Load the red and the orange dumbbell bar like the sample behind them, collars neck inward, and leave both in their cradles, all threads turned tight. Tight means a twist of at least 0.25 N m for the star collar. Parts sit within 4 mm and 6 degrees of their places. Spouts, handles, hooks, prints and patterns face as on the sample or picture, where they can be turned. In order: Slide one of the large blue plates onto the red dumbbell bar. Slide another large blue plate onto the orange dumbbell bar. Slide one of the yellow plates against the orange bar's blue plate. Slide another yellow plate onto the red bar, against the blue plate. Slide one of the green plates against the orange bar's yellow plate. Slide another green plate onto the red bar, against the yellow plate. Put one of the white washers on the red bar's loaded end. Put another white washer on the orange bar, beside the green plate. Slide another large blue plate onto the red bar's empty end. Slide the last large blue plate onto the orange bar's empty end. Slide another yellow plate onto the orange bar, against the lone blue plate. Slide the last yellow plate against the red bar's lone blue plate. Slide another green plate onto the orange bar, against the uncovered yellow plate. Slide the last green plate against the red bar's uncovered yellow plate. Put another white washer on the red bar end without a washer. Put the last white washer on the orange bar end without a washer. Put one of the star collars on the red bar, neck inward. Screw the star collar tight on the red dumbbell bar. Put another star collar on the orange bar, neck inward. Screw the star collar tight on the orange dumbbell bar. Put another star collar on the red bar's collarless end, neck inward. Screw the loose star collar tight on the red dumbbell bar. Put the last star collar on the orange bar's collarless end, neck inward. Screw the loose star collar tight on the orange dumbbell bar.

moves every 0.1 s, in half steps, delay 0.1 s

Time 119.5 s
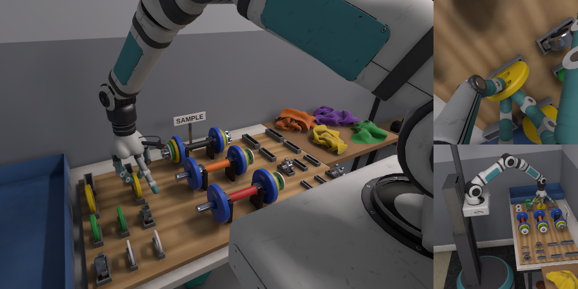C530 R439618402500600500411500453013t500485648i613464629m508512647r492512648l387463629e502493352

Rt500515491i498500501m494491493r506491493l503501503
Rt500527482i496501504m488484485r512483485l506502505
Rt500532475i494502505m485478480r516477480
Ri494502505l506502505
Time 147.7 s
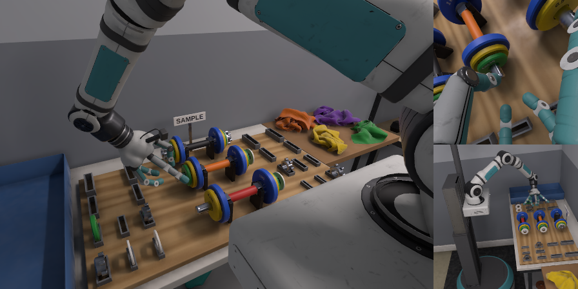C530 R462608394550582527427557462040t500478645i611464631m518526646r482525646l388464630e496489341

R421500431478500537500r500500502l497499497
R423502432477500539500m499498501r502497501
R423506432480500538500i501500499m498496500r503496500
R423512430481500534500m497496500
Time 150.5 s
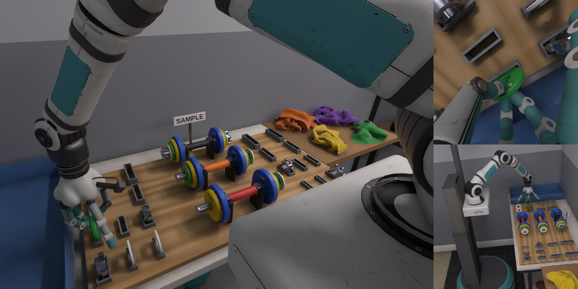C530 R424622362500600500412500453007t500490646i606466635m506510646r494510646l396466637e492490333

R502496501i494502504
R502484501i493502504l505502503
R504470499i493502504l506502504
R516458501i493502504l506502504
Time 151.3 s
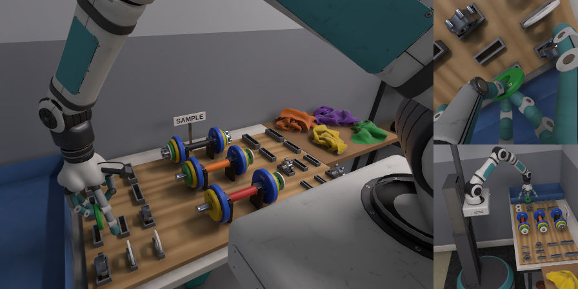C530 R431612363499600500412500453006t500490646i591470644m506510646r494510646l407470644e498480332

R606492510l499499499
R606496510
R606498510
R606502510m488477482l501500500
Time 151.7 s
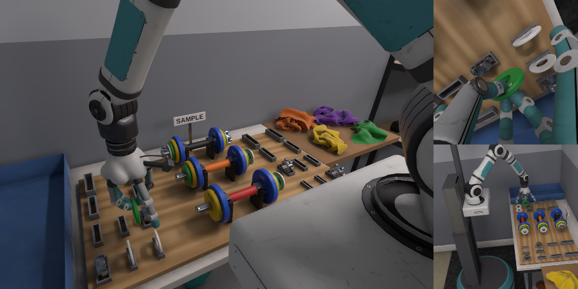C530 R454609365499600500412499453006t500490646i589471645m506510646r494510646l406469643e510469334

R604504509
R600508508
R590512507l502501501
R563516505
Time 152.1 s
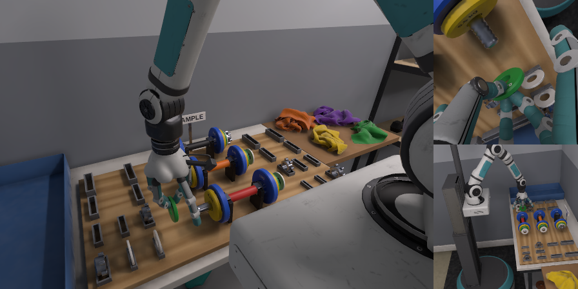C530 R476610367499600500412499453006t500490646i589471645m506510646r494510646l407469643e520462336

R532518504r512474480l503501501
R512512502
R504504499
hold
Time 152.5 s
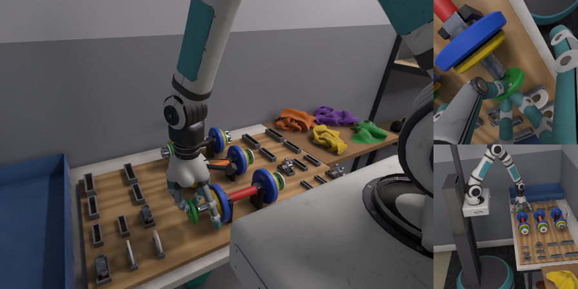C530 R485614368500600500412500453006t500489646i589471645m506510646r494510646l410471645e521462338

hold
R510500501501500498500m489476482l501500500
R515502505
R515502507
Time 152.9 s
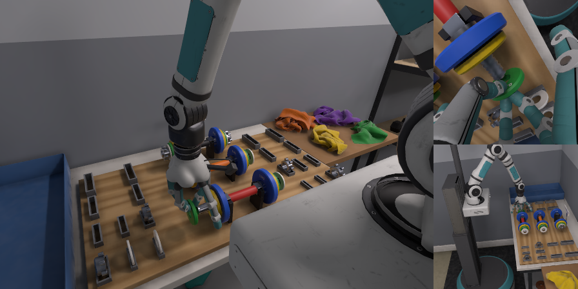C530 R486614368500600500412500453006t500489646i589471645m506510646r494510646l410471645e522462338

R511500505
R511500504
R511500504
R510500503503500497500
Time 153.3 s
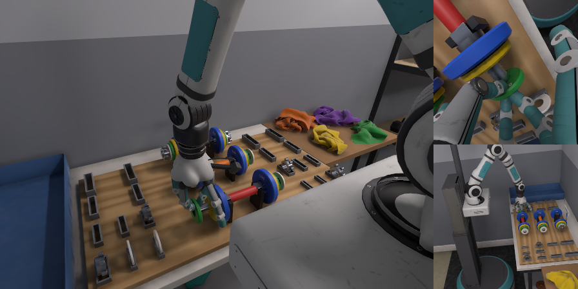C530 R488614369501600500412501453006t500489646i589471645m506510646r494510646l411471645e523462339

R508500502504500493500m490476482r511474479
R508500502505500491500
R508500502505500491500
hold
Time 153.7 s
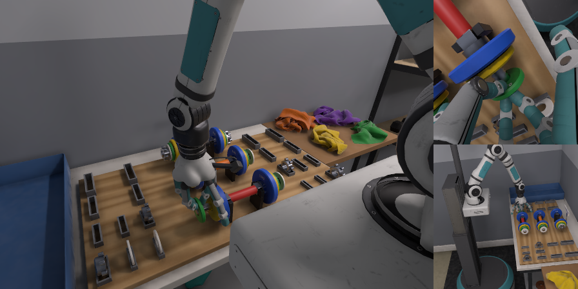C530 R490614370505600503412506453006t500489646i589471645m506510645r494510646l411471645e522462339

hold
hold
R503502499t500516490m495487492r506486491
Rt500501500m500499500r500499500
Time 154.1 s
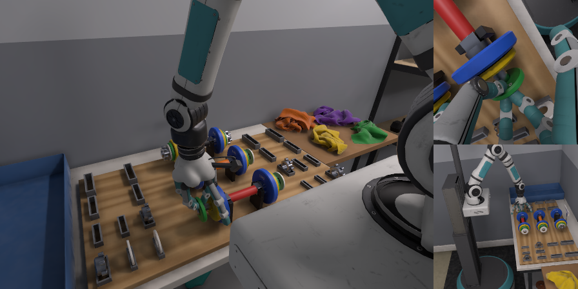C530 R490614370507600504412508453006t500489646i589471645m506510645r494510646l411471645e521463338

R501502498t500499500m500501500r500501500
Rm500501500r499501500
Rt500501499m501501500
Rt500500499i502499499m501501500r499501500l498500499
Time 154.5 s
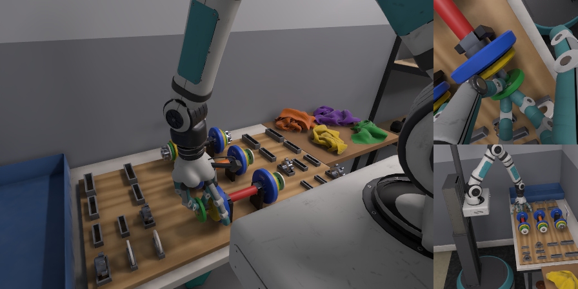C530 R490614370507600504412508453011t500486647i589471645m507511646r493511647l411471645e521463338

Rt500495499i504499498m503504500r497504500l496499498
R501500498501500498500t500490499i513496492m507508500r494508500l486496493
R499500497507500485500t500487499i513496492m508510500r492510499l486495492
R499500496515500473500t500485500i513496492m508510500r492510500l484495489
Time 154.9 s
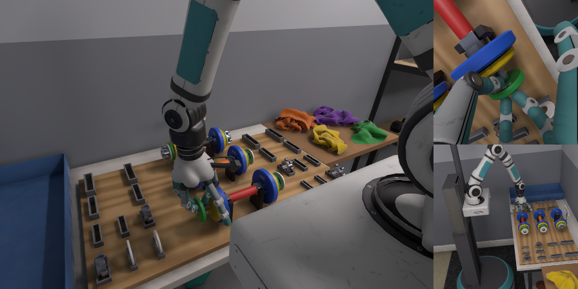C530 R490614370509599505412511453022t500482645i596469641m511516646r489516646l403468641e521463338

R497500497518500468500t500483500i511496492m507510500r493509500l488496491
R496496499519500466500t500484501i509497492m505507501l491497493
R499496497519500466500t500487501i506498494
R501496498519500466500t500490502m501501501l498500498
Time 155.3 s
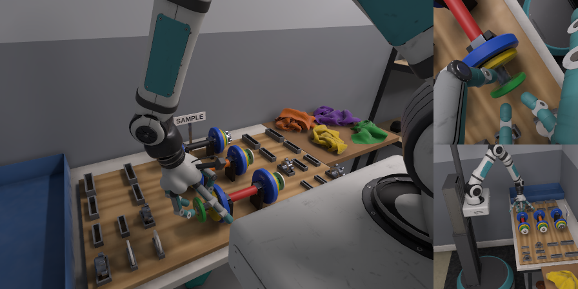C530 R489613370534593518418538456049t500466644i609465632m519526646r482525646l388464630e512467334

R501496498519500466500t500493502i503499498l499500499
R499496497518500468500t500501502
R497496495518500468500t500507501l497499497
R499498497518500470500t500508500l497499497
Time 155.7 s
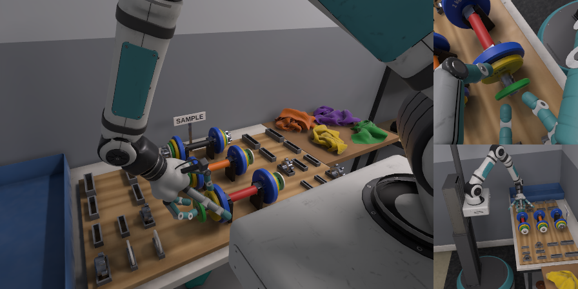C530 R489611370556578529431563464054t500460647i613463629m519527647r481526646l389464631e502475331

R508500502510500480500
R517500507l498499498
R526500512
R529500513
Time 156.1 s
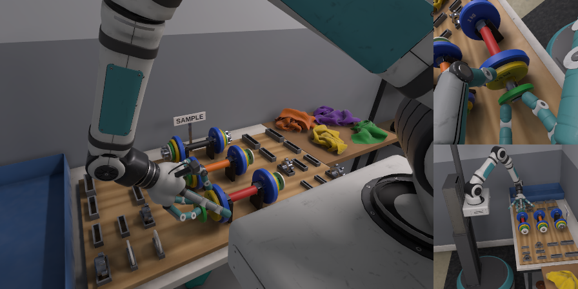C530 R491610371565568534440573468050t500467647i613463629m519527647r481526646l388464630e497481330

R527502513l500500499
R526502510
R522502509r499500501
R517502507m500500499l497499497
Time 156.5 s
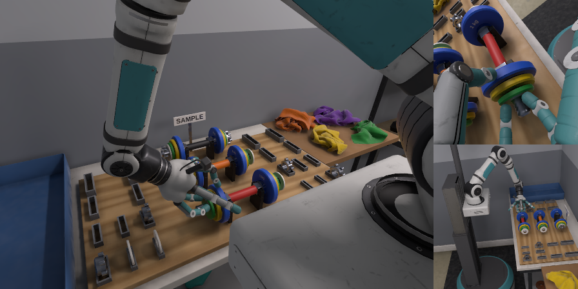C530 R496610374564569534439573468050t500467647i613464629m519527647r481527646l390464632e499479333

Rl496499496
Rl496499496
Rm500497499
Rr498497500l496499496
R510502501t500502500m501499500l497499497
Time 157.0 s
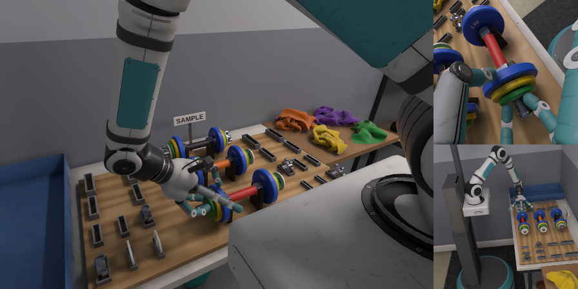C530 R497610374564569534439572467053t500467647i613464629m520529646r482529647l390464632e500478333

R505494497500500500500t500505500r499498500
R492486491498500506500t500509500m501499500l498499498
R465486472490502518500t500511500
R438492456482502532500t500503498m498497499r503495498
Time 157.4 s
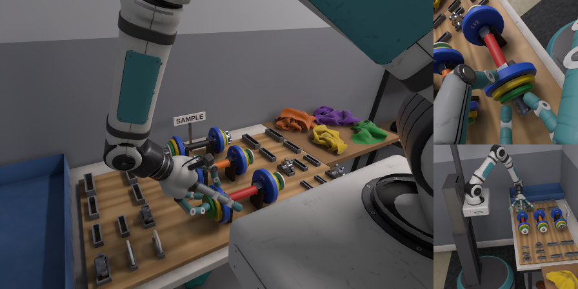C530 R495608373561572532436569466048t500473647i613464629m521529646r480528647l389464631e501476332

R431496451477500541500t500511494i498501502m491488496r509487495l501500500
R435500453475500547500t500502500i500499500m499498500r502497500l498499498
R436504455474500549500t500501502i500500499m499498501r502497501
R438512458474500549500t500498503m499499502r500500502l496499496
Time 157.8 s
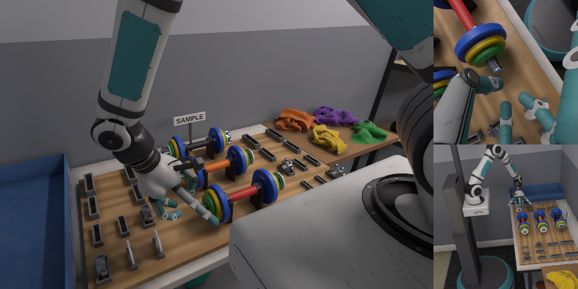C530 R479608362535592518419540457032t500481644i612463630m517523645r485521645l391464632e508468328

R443530459475500547500t500500501m496494501r502497501
R450546466477500541500m494492500r503496500
R469548480485500529500i503499497m497496500r503496500
R488538492493500517500t500503499m498497499r502497499l497499497
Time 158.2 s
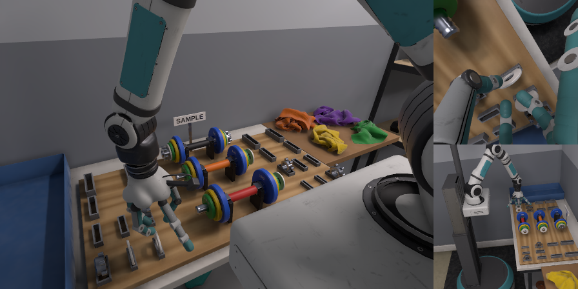C530 R466616354505600502412505453028t500480646i609465633m513518647r487519647l390464632e510466329

R501522498t500514493i501499499m493491494r507490494l499500499
R503508499499500504500t500500501i504499496m499499500r501499500l497499497
Rt500502499i503499497m498497499r502497499
Rt500492504i504499496m502503503r497504503
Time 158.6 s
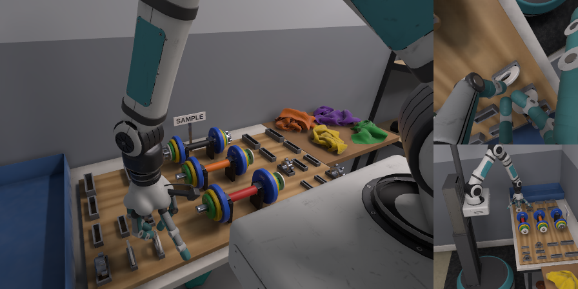C530 R465619353500600500412500453015t500486644i609465633m510514644r491513644l391465633e508469331

Rt500499502r499502502
R503510499t500502502m499499502r501499502
R504518499m498497500r502497500
R502520501t500506500m497496500r503495500
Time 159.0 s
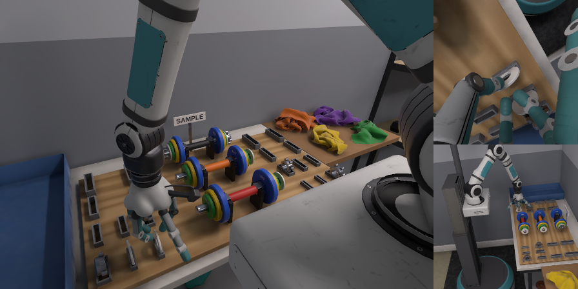C530 R465621353500600500412500453019t500484647i609465632m511515647r490515647l391465632e508469331

R502516501t500506500m497495500r503495500
R503512499t500506500m497496500r503496500
R503508499t500506500m497495500r503495500
Rt500506499m496495499r504495499
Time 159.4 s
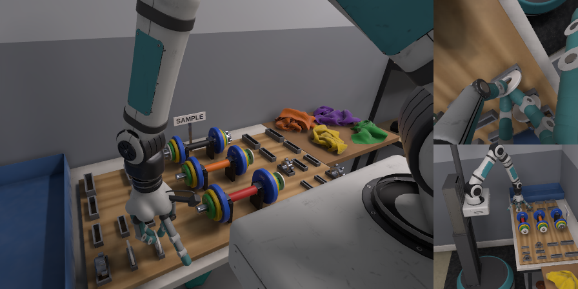C530 R465624353500600500412500453007t500491647i609465632m508510647r493510647l391465632e506471332

Rt500507496i503499497m496495497r504495497
Rt500518487i501500499m490487489r510486489l499500499
Rt500528477i498501502m485479480r515479480l502501502
Rt500530474i495501504m483477478r517477477l505501504
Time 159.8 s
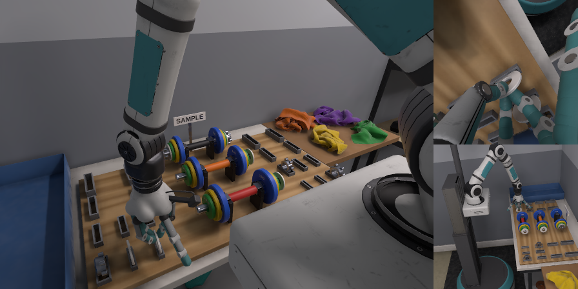C530 R465624353500600500412500453003t500493647i609465633m506509647r494508647l391465633e506472333

R503498499t500530475i494502504r517477478l506502504
R503488499i495502504r516477479l506502504
R504474501t500529476i494502504l506502504
R513460506i494502504l506502504
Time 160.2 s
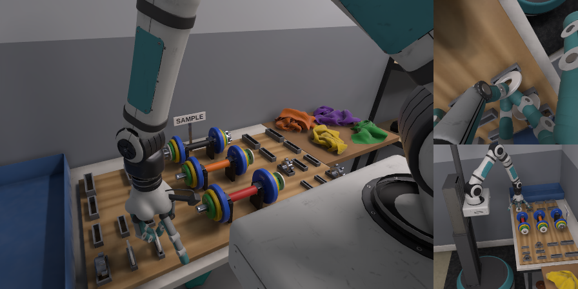C530 R465622353499600500412500453001t500494646i603467638m506508646r494508646l398467638e507471332

R524454516i495501503l507502504
R548464534i495501503m484477479l506502504
R568478550i496501502l505502503
R575492555i496501502l505501502
